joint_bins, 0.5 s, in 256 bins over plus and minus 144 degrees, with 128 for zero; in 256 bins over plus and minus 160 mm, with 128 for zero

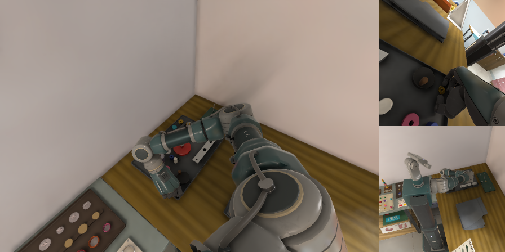R joints 50 49 -83 96 89 -95 -132, 345 -202 0, 0 1 -100, -100 2 0, 14, tips 17 26 107, 17 68 107, 6 43 74, -10 40 66, -22 39 60. Torso joints 763. Base. Head -46 48. Camera 108 -60 683, 47 -48 -75, -72 -70 0

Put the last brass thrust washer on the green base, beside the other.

128 128 128 128 128 128 128 22 128 131 128 128 124 128 128 128 128 128 128 128 128 128 128 128 128 128 128 128 128
